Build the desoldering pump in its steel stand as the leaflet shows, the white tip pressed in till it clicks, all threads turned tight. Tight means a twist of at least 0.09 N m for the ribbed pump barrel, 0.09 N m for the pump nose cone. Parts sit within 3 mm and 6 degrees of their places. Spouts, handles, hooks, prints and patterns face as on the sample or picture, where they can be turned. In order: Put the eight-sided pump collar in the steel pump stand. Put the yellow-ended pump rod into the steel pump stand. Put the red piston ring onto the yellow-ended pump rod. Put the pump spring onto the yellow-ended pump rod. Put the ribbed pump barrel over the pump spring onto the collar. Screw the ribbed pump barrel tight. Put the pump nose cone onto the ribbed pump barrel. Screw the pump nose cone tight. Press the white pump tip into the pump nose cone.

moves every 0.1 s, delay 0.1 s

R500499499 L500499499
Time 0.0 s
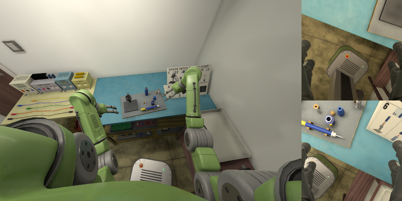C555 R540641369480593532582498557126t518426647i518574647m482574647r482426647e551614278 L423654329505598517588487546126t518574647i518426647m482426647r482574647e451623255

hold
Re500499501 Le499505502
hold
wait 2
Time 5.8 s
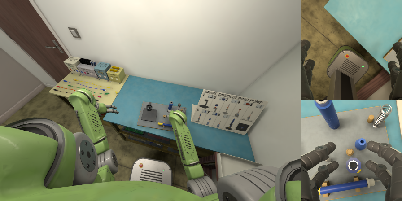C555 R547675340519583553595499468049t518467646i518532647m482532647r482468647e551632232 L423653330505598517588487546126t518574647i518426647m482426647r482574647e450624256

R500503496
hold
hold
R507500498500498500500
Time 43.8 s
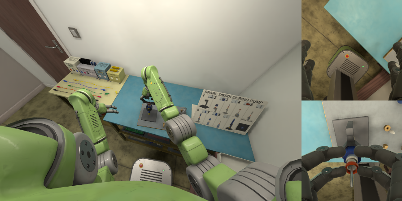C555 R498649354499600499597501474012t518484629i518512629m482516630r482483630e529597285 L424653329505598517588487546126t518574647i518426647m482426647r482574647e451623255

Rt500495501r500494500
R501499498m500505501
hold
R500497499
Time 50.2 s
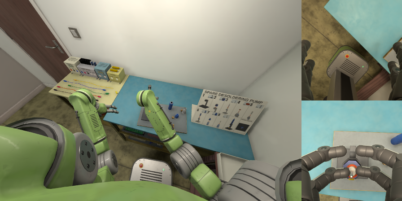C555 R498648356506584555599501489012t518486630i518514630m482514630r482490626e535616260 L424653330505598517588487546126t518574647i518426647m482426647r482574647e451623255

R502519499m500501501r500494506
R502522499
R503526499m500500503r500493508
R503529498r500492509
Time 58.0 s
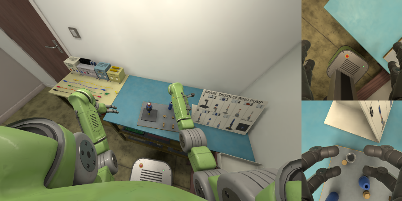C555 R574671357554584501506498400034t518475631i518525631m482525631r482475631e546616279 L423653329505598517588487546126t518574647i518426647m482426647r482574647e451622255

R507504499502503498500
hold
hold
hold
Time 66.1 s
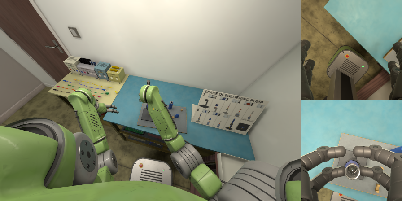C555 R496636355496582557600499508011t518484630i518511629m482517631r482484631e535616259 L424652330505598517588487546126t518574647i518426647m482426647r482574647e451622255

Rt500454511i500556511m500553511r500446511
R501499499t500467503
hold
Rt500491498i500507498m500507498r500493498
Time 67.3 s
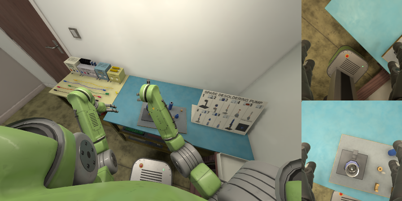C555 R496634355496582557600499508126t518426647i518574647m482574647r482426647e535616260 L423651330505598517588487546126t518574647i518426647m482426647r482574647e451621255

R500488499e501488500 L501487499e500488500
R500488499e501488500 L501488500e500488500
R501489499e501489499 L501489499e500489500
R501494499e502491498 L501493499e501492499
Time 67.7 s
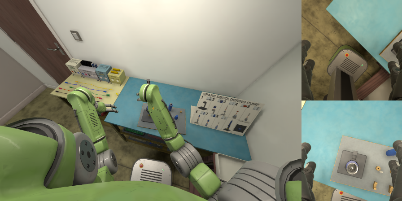C555 R496634355496582557600499508126t518426647i518574647m482574647r482426647e535616260 L424651330505598517588487546126t518574647i518426647m482426647r482574647e451621255

Le500497500
hold
hold
Re501500499 Le500499500
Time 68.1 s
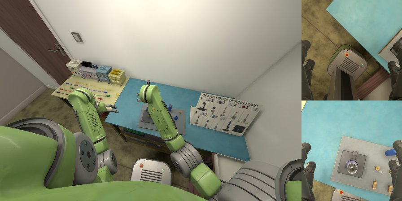C555 R496635355496582557600498508126t518426647i518574647m482574647r482426647e535616260 L424651330505598517588487546126t518574647i518426647m482426647r482574647e451621255

hold
hold
R502499501t500503500i500496500m500497500r500503500
R504500503499499500500t500509500i500491500m500491500r500509500
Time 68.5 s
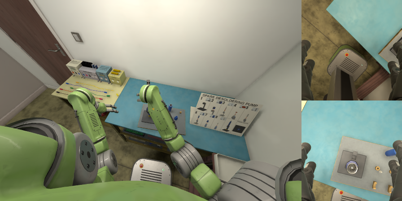C555 R496635355496582557600499508126t518426647i518574647m482574647r482426647e535616260 L424652330505598517588487546126t518574647i518426647m482426647r482574647e451621255

R504501504t500512500i500489500m500488500r500511500
R504501504498499499500t500510500i500489500m500489500r500511500
R507502507497499499500t500507500i500490500m500489500r500510500
R510503509497499499500t500505500i500490500m500489500r500510500
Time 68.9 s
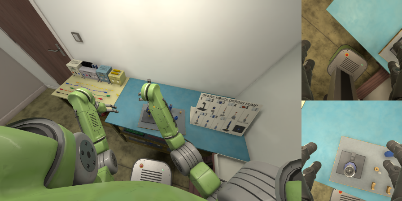C555 R498636357496583555600498510109t518438647i518563647m482562647r482438647e535616261 L424652330505598517588487546126t518574647i518426647m482426647r482574647e451621255

R512504511496498499500t500505500i500490500m500489500r500510500
R512504512496498499500t500506500i500490500m500489500r500510500
R514505512496498498500t500507500i500489500m500489500r500511500
R515506511495498498500t500508500i500489500m500489500r500511500
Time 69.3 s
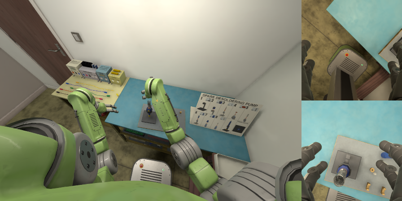C555 R502638362496586550599497512090t518445647i518551647m482549647r482449647e535614266 L424652330505598517588487546126t518574647i518426647m482426647r482574647e451621255

R517507510495498499500t500508500i500489500m500489500r500511500
R519508510495497499500t500508500i500489500m500488500r500511500
R519509510495497498500t500508500i500488500m500488500r500512500
R519509509495498498500t500508500i500488500m500488500r500512500
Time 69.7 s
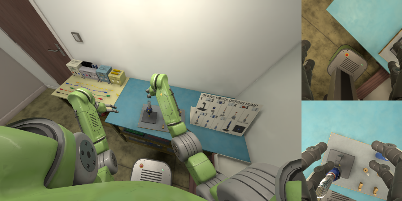C555 R509642367497590543599496516068t518454647i518538647m482537647r482462647e537612272 L424652330505598517588487546126t518574647i518426647m482426647r482574647e451621255

R519510507494498499500t500511500i500487500m500489500r500513500
R520510505494497499500t500512499i500494499m500494499r500506499
R521510504495497498500t500512499i500494499m500495499r500506499
R520511504495497498500t500509500i500498500m500499500r500502500
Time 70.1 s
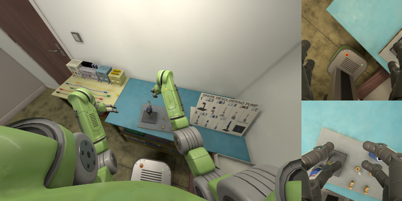C555 R518647371497594535598495521042t518467647i518525647m482524647r482475647e539610277 L424652329505598517588487546126t518574647i518426647m482426647r482574647e451621255

R520512502495497499500t500502500i500492499m500493499r500508499
R520512500495498499500t500501500i500498500m500499500r500502500
R519513499494498499500t500502500
R519512499494497499500t500505499i500497499m500497499r500503499
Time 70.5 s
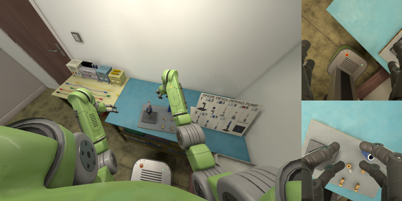C555 R526652372498596527597495525030t518474646i518520646m482520646r482481646e541609281 L424652329505598517588487546126t518574647i518426647m482426647r482574647e451621255

R518514498494497499500t500501500i500501500m500501500r500498500
R517515497495497499500t500501500i500499500m500499500r500501500
R517516496495497499500t500503499i500495499m500495499r500505499
R516516495495497499500t500500501i500501500m500500501r500500501
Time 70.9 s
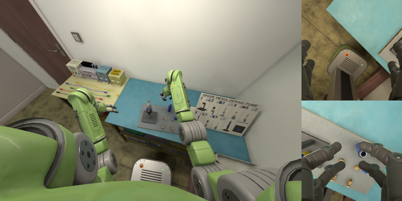C555 R534659371498598518595496530027t518476646i518519646m482520646r482480646e544608284 L424652329505598517588487546126t518574647i518426647m482426647r482574647e451621255

R514515495495497499500t500501501i500503501m500503501r500497501
R512516495495497499500t500500501
R510515496495498499500m500503500r500497500
R509515496495498499500i500501500
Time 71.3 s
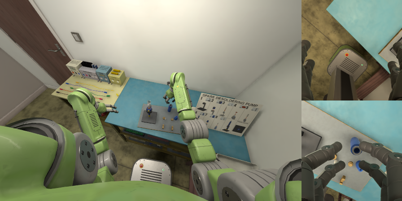C555 R540666369499600510594498535027t518478647i518520647m482520647r482480647e546608286 L423652329505598517588487546126t518574647i518426647m482426647r482574647e451621255

R507514497496498499500
R505514496497498500500
R503510497498499500500
R502506498498499500500
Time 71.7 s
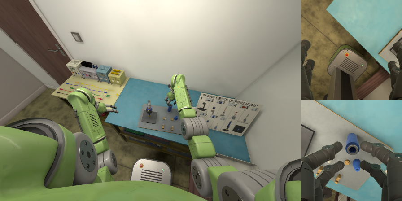C555 R543673368499600503593499537027t518478647i518521647m482521646r482479647e547608289 L423652329505598517588487546126t518574647i518426647m482426647r482574647e451621255

R502505499
R501505499499499500500
hold
hold
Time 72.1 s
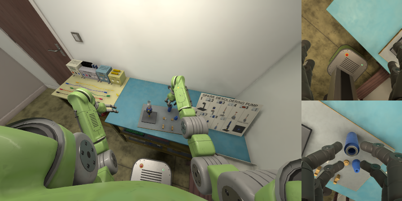C555 R544676368499600500592500539027t518478647i518521647m482522646r482479647e547608290 L423652329505598517588487546126t518574647i518426647m482426647r482574647e451621255

hold
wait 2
R501503499
R501508499
R501512498
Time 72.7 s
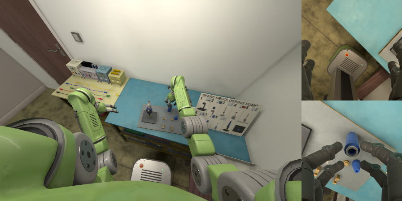C555 R544677368499600500592500539027t518478647i518521647m482522646r482479647e547608290 L423652329505598517588487546126t518574647i518426647m482426647r482574647e451621255

R501516498500501499500
R501517499
R500516499500500500500t500503500i500497500m500498500r500503500
R500512499t500509500i500491500m500492500r500508500
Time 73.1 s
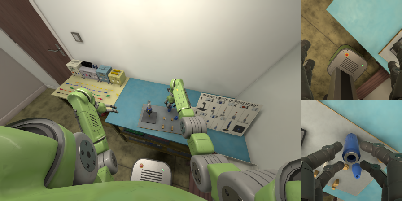C555 R544683367500600500592500538027t518478647i518521647m482522646r482479647e547610291 L423652329505598517588487546126t518574647i518426647m482426647r482574647e451621255

R500509498t500502500i500498500m500498500r500502500
R501504499t500505498i500492498m500492498r500508498
R501501499t500504500i500496500m500497500r500503500
Ri500495500m500496500r500504500
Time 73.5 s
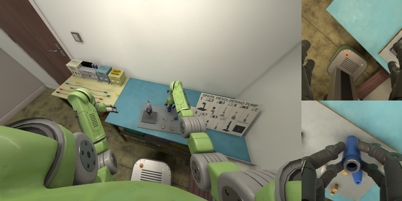C555 R544688367500600500592500538017t518483647i518516646m482517646r482483646e547611291 L423652329505598517588487546126t518574647i518426647m482426647r482574647e451621255

Rt500503501m500497501r500503501
Rt500501499i500498499m500499499r500502499
Rt500504497i500494497m500494497r500506497
Rt500507496i500489495m500490495r500511495
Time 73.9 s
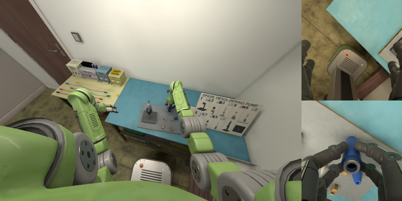C555 R544688368500600500592500538009t518488647i518512647m482513646r482487647e547612291 L423652329505598517588487546126t518574647i518426647m482426647r482574647e451621255

Rt500507497i500489495m500489496r500511495
Rt500506498i500490496r500510496
hold
Rt500506498r500510496
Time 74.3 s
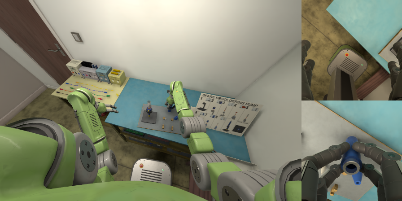C555 R544688368500600500592500538002t519491645i518509645m482510645r482490645e547612291 L423652329505598517588487546126t518574647i518426647m482426647r482574647e451621255

R499499499
Ri500490496
Rm500491497
hold
hold
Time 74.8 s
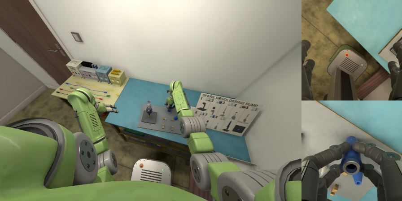C555 R543688368500600500592500538002t519491645i518509645m482509645r482490645e547612291 L423652329505598517588487546126t518574647i518426647m482426647r482574647e451621255

R501493498
R501485498
R499475498
R496464497500499500500
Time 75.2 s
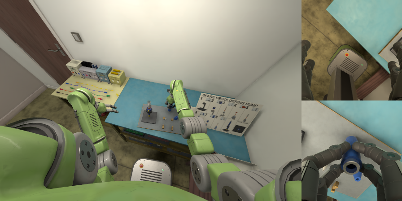C555 R544684367500600500592500538002t519491645i518509645m482509645r482490645e547611291 L423652329505598517588487546126t518574647i518426647m482426647r482574647e451621255

R491456496
R487452494
R483451492
R481452491499499500500
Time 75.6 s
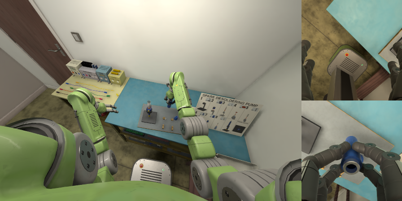C555 R539664366500600501592500539002t519491645i518509645m482509645r482490645e546606288 L423652329505598517588487546126t518574647i518426647m482426647r482574647e451621255

R478453491
R476455490
R474456489
R472457488499499500500
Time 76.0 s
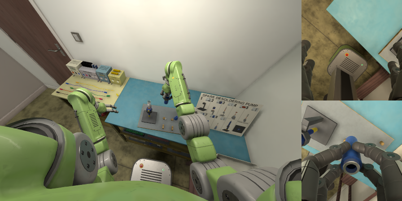C555 R529644362500600501592500540002t519491645i518509645m482509645r482490645e542597287 L424652329505598517588487546126t518574647i518426647m482426647r482574647e451621255

R470458487
R469459487
R468461486
R466464486499499500500
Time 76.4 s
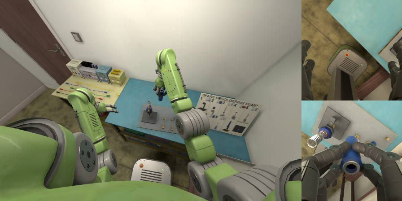C555 R516626357500600500591500541002t519491645i518509645m482509645r482490645e537586285 L424652329505598517588487546126t518574647i518426647m482426647r482574647e451621255

R465471485
R466479485500499501500t499506498i501491497m501491496r501511496
R473494488
R481508491
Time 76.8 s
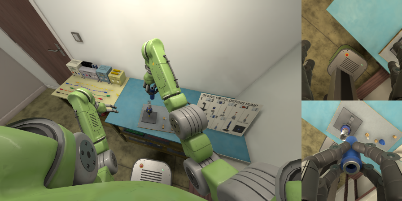C555 R501616351500600500591500542002t519491645i518509645m482509645r482490645e530577284 L424652329505598517588487546126t518574647i518426647m482426647r482574647e451621255

R490514494i501489496m501490496r501511496
R498513497
hold
R501502499i501491496m501491496r501511496
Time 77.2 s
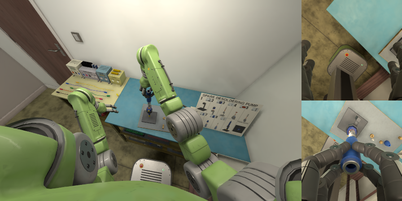C555 R497621350500600500591500542001t519491645i518508646m482509645r482490646e528581283 L424652329505598517588487546126t518574647i518426647m482426647r482574647e451621255

Ri501492496m501492496r501510496
Rt499505498i501493497m501493497r501509497
Rt499504498i501494497m501494497r501508496
R501501499i501493497m501493497r501508496
R502503499i501493497m501493497r501508496
